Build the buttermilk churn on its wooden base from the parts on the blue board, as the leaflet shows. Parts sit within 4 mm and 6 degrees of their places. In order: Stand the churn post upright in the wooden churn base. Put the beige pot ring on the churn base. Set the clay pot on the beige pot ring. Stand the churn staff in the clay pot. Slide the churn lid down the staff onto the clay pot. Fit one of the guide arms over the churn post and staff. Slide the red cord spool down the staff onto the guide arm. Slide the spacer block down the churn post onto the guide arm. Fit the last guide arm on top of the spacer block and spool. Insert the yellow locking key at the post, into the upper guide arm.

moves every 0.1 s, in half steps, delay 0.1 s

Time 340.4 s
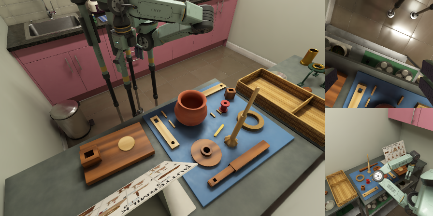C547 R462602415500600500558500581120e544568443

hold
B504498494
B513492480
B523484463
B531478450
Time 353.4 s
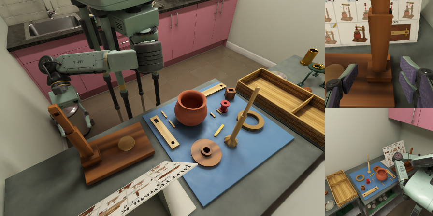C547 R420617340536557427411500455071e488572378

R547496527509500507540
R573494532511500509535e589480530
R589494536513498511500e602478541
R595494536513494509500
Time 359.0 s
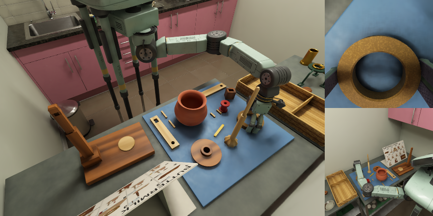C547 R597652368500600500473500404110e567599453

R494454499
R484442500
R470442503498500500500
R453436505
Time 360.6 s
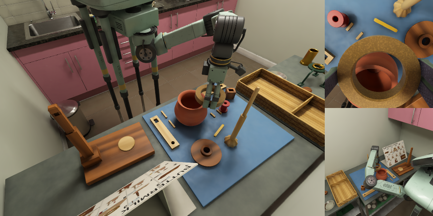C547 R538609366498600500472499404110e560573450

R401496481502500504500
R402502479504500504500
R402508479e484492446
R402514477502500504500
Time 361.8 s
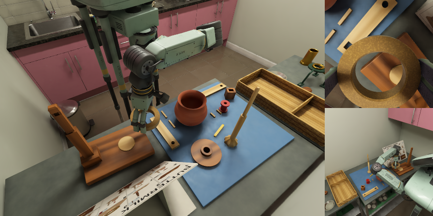C547 R479623351495600503474502404110e546573414

R427560468496498496500e463546430
R435564469496496496500e460538437
R447560472496496496500e461522452
R460552478496496496500e468516464
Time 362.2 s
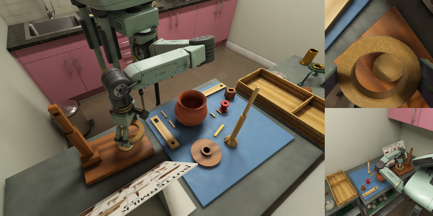C547 R462638343499600502476501403110e535580397

R476538481496496496500
R489518491
hold
hold
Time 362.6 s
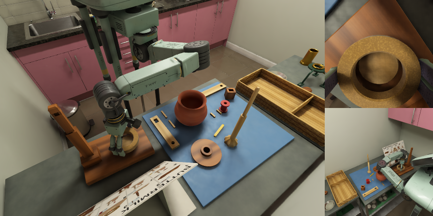C547 R459643341501600500478500402110e532582393

hold
R502506500
R502512498500502502500
R502516498
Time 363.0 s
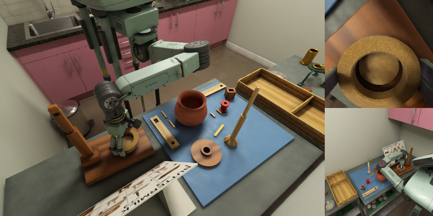C547 R459644341500600500478500403110e532582393

R502518500500500500500
R500516500
R500514500
hold
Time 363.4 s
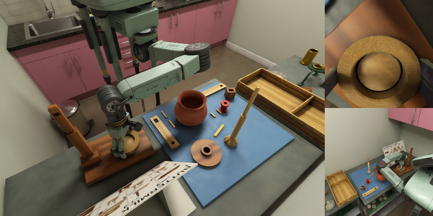C547 R459648341500600500477500403110e533584393

R500502500
hold
hold
R500500500500500500510
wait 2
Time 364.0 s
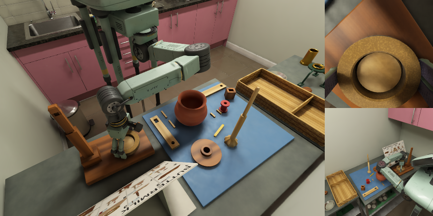C547 R459648341500600500477500403114e533584393

hold
hold
R500496500
R500476500
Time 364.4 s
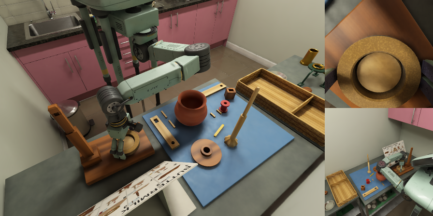C547 R459648341500600500477500403120e533584393

R502454500
R506442505500498500500
R515440512500496500460
R535448526500490500460
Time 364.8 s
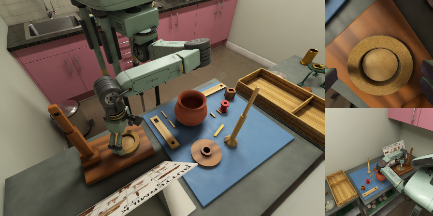C547 R460638341500600500478500402120e533580395

R556456540500484500460
R571460550500480500460e553484564
R577462554502478500460
R580464557502476500460
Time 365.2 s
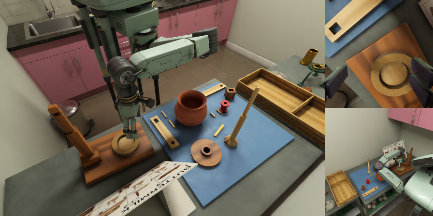C547 R475627352500600499493499400087e544574410

R579464555502476498463
R580462557502476498500
R579464555502478500500e537494586
R582464557502478500500e535500590
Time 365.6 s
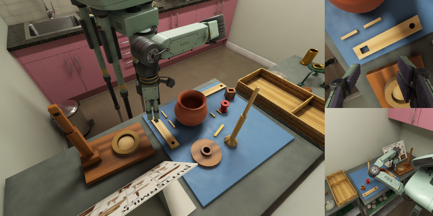C547 R490620363500600499509499400055e552571425

R580464557502478500500e529500590
R579464555502476498500e521498587
R579464555500476498500e515500586
R577466554502478500500
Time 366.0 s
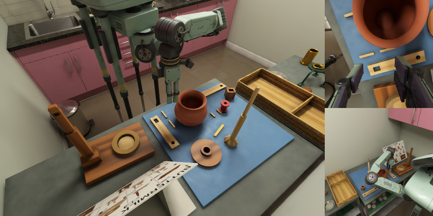C547 R510610377500600499529499404050e559571450

R571468550502480500500
R558474538502484500500
R539482526502488500500
R523490514
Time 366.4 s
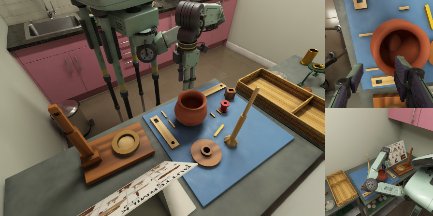C547 R522605385499600500539500408050e560572462

R508498505500498498500
hold
R498500498
hold
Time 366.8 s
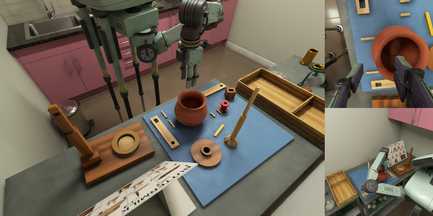C547 R524604387500600500541500409050e560571465

hold
R500524500
R500548500e512528501
R500560500
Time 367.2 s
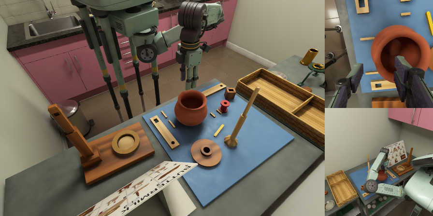C547 R523608386500600500541500409050e560572464

R500564498
R500556500
R500546500
R500532500
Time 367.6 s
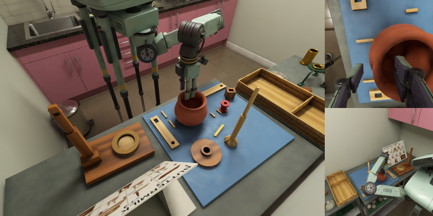C547 R523622386500600500541500409050e563579465

R500524500500502502460
R500514500500502500460
R500508500500500500460
R500502500500498500460
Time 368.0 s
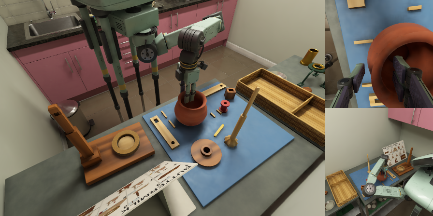C547 R523625386500600500540500409038e563581465

R500500500500500500461
hold
hold
hold
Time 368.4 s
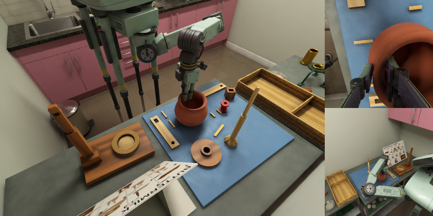C547 R523625386500600500540500409019e563581465

hold
R500478498
R498458498
R489456493e495482487
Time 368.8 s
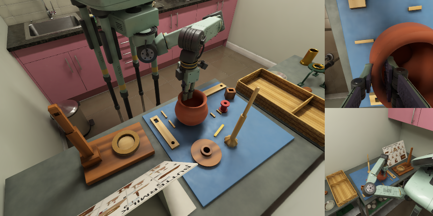C547 R523621386500600501540501409017e563579465

R473466485498504498500
R449474470500508498500
R426476460500512500500
R414476455502514502500e479472413
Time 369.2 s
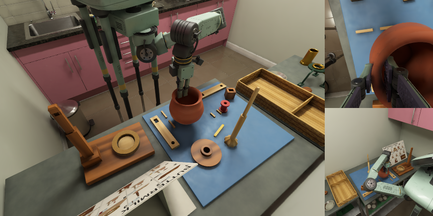C547 R515616381500600502537502407017e561575458

R413474452502514502500e474476407
R411474450502514504500e467474410
R411474452501514506500e463474416
R412476454501512506500e458480419
